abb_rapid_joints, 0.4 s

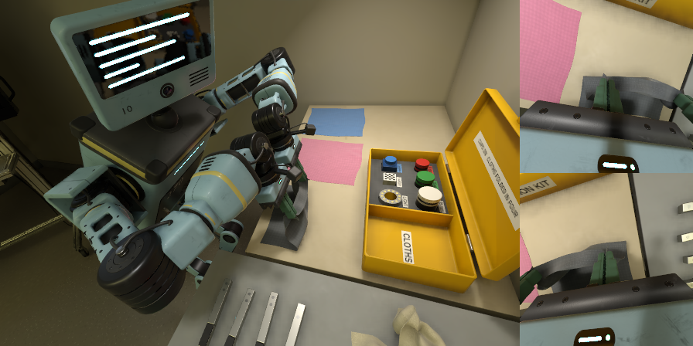R joints 138 28 -89 112 81 -91 84, 523 -81 898, 37 -1 -93, -1 -100 1, 2. L joints 149 25 -101 111 87 -80 88, 519 65 895, 37 1 -93, 2 -100 0, 2. Torso joints 270. Base. Camera 675 -483 1397, -37 68 -63, 92 35 -16
T_ROB_R: MoveAbsJ [137.6,27.9,-88.8,111.9,81.1,-90.7,84.3], vmax, fine, tool0;
T_ROB_R: g_MoveTo 1.9;
T_ROB_L: MoveAbsJ [148.7,24.5,-101.4,111.5,87.2,-79.9,88.1], vmax, fine, tool0;
T_ROB_L: g_MoveTo 1.9;
Set_torso [270.3];
Set_base [0.0,0.0,0.0];

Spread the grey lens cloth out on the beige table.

T_ROB_R: MoveAbsJ [137.6,28.8,-91.6,122.3,75.0,-90.3,94.1], vmax, fine, tool0;
T_ROB_R: g_MoveTo 0.4;
T_ROB_L: MoveAbsJ [149.6,24.7,-103.7,121.6,80.4,-79.3,99.1], vmax, fine, tool0;
T_ROB_L: g_MoveTo 0.0;
Set_base [0.1,0.0,0.0];
